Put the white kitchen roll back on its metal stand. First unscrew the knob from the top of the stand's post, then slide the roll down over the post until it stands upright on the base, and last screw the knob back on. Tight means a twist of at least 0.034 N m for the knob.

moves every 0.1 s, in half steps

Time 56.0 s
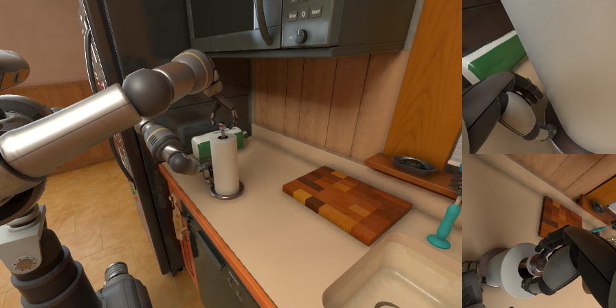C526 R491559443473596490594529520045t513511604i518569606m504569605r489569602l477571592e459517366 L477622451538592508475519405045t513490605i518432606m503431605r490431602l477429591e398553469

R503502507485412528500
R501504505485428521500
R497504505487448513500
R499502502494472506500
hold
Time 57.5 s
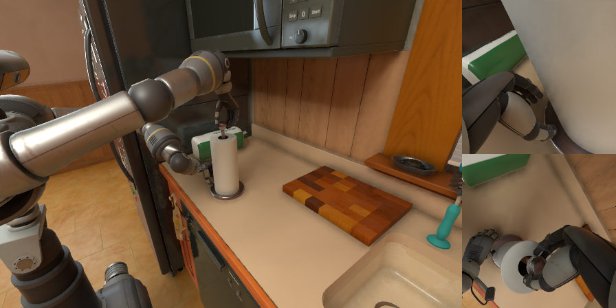C526 R491559443470588463563548561033t513517604i518562606m503564605r489559602l477560592e455522375 L477622451538592508475518405046t513490604i518432606m503431605r490431602l477429591e398553469

R504502498500526500500t500510498i499493499m500495499r500499500l500499500
R505502499500550500500t500510498m500494499r500497500l500497500
R507500497500580500500t500510498i499492499
R506500494500602500500t500512498m501494499
R505502491500612500500
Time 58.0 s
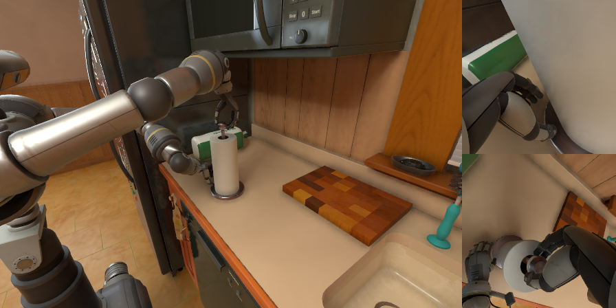C526 R492559443455588486587547517030t513519604i517561605m503563605r489556602l477558592e455521375 L477622451538592508475518405046t513490604i518432606m503431605r490431602l477429591e398553469

R503502490499614502500
R499502490499616502500t500512497i500491498
R498502492500616500500t500514496m500493498
R495502492500616500500t500516496i500490498
R494502494499614502500t500517495e496496502
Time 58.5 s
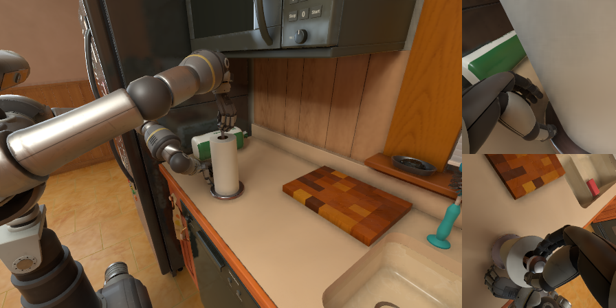C526 R492559442467588534555547431029t513520604i518561605m503562605r489556602l477558592e455520374 L477622451538592508475518405046t513490604i518432606m503431605r490431602l477429591e398553469

R493502496501614503500e497494501
R492502498500616500500i499490498
R492502498500616500500
R490502501500614500500
R492502502500614500500
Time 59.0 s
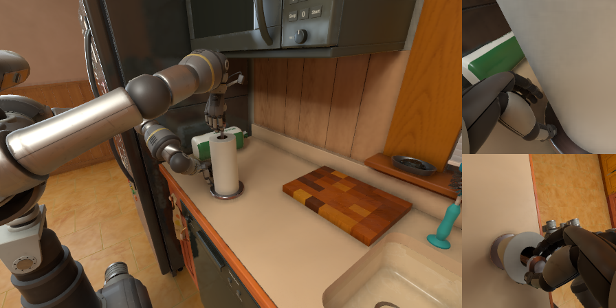C526 R491559441514588545465547419029t513520604i518560605m503562605r489556602l477558592e455519375 L477622451538592508475518405046t512490604i518432606m503431605r490431602l477429591e398553469

R492502505500616500500
R493502508500616500500
R493502508501616498500
R495502509501616498500
R498502508500614500500
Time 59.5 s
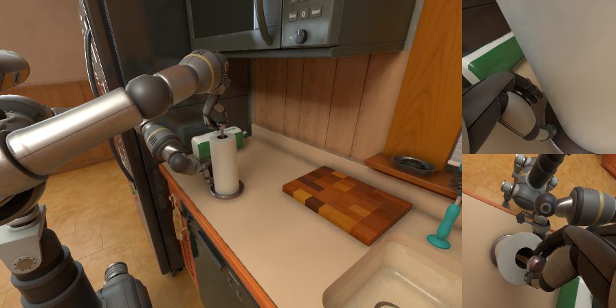C526 R491559441547588509412548494029t513520604i518560605m503562605r489556602l477558592e455519375 L477622451538592508475518405045t513490604i518432606m503431605r490431602l477429591e398553469

R500502512500614500500
R500502512500616500500
R501500510500616500500
R505500508500614500500e495484501
R507502509498614499500 Lt498503500
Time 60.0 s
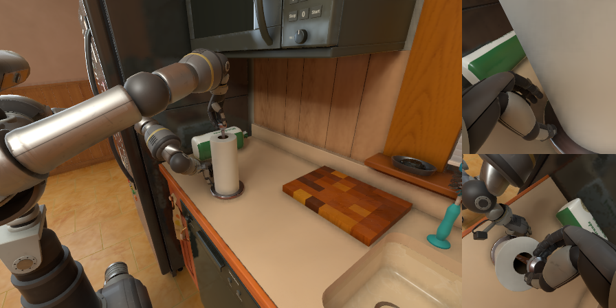C526 R490559442529588463453547575029t513520604i518560605m503562605r489556602l477558592e454517375 L477622451538592508475518405045t513490604i518432606m503431605r490431602l477429591e398553469

R506500506498612499500t500515496i500492498
R507500504500592500500t499511497i500494498m500495499
R506500501500566500500
R504500500498536499500
Rt500512498
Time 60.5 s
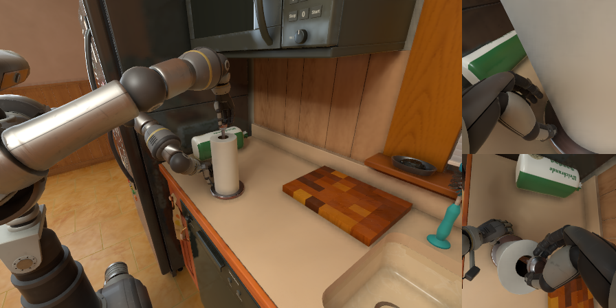C526 R491560443497588452515547587030t512519604i518560605m503563605r489556602l477558592e453515376 L477622451538592508475518405046t513490604i518432606m503431605r490431602l477429591e398553469

Ri499493499
hold
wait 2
Rt500506499i500496500m500497500
R500500500500498500500t500499500i501500500m500499500 Lt497502500
Ri500501500m500501500r500501500l500501500
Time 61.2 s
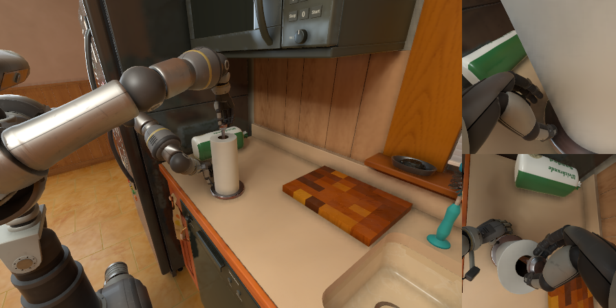C526 R491559443498588452515547587032t513518605i518562606m503563606r489556602l477558592e453515376 L477622451538592508475518405046t513490604i518432606m503431605r490431602l477429591e398553469

hold
Rt500499500i499501500m500501500r500502500l500502500
R500502500500494500500m500501500r500502500l500502500
R498502499500474500500t500495500i500505500m500505500r500506500l500506500
R498502499500450500500t500492500i500507500m500507500r500510500l500509500
R497502498500420500500t500494500i500505500m500504500r500510500l501508500
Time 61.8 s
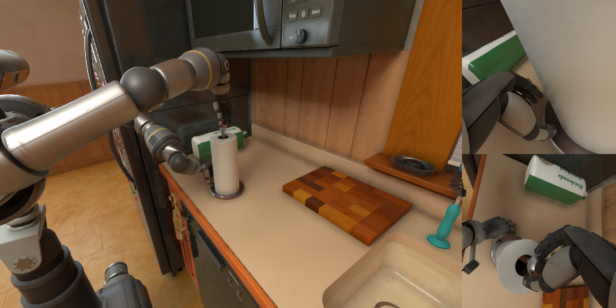C526 R490559443507588453498547588042t513513605i518567606m503569606r489563602l476564592e453516375 L477622451538592508475519405046t513490604i518432606m503431605r490431602l477429591e398553469

R493500496500396500500m500501500l500506500
R494500494500388500500m500498500
R497500493500386500500 Lt497503500
R500502493500384500500
R500502493500384500500
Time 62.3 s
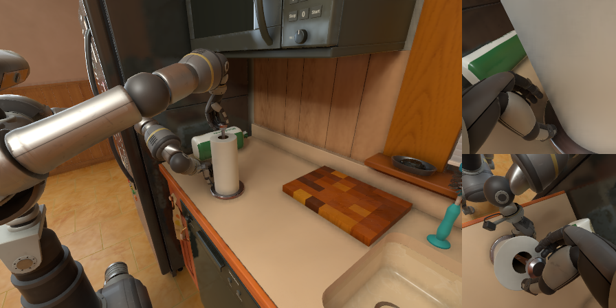C526 R490559442544588482423548543046t513510605i518569605m503569606r489569602l476570592e455519375 L477622451538592508475518405046t513490604i518432606m503431605r490431602l477429591e398553469

R502500492500386500500
R505500491500386500500
R505502491500384500500
R506502494500384500500
R508500498500384500500
